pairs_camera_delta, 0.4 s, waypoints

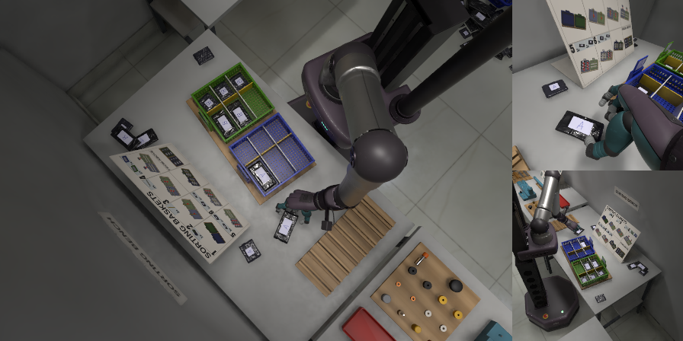R 116 158 1132, -19 58 79, -92 -39 6, 41, tips 15 9 117, 15 85 118, 7 44 74, -10 40 66, -22 39 59. Base. Camera 1972, 0 -16 -99

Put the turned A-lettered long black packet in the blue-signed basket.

position x=-7 y=+15 z=+7 rotation rx=+26.6 ry=+11.2 rz=-2.1 grip=+1 thumb thumb_x=+0 thumb_y=+0 thumb_z=+0 index index_x=+0 index_y=+0 index_z=+0 middle middle_x=+0 middle_y=+0 middle_z=+0 ring ring_x=+0 ring_y=+0 ring_z=+0 little little_x=+1 little_y=+0 little_z=+1 | base forward=+0 left=+0 turn_left=+0.0
